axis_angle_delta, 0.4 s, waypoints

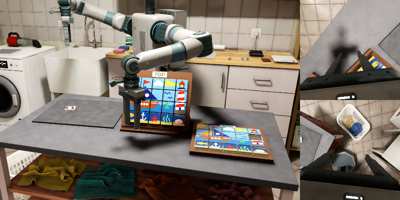R 509 -278 301, 0 0 -100, -36 -93 0, 128. L 517 631 80, 0 0 -100, 13 -99 0, 60. Base. Camera 1040 1654 610, -48 -81 -35, -86 51 0

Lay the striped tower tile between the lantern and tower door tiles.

right position: 0.0 0.0 0.0; rotation: 0.98 0.19 0.11 0.1
left position: 8.0 -15.4 -0.1; rotation: 0.00 -0.02 1.00 18.7
base: 0.0 0.0 0.0
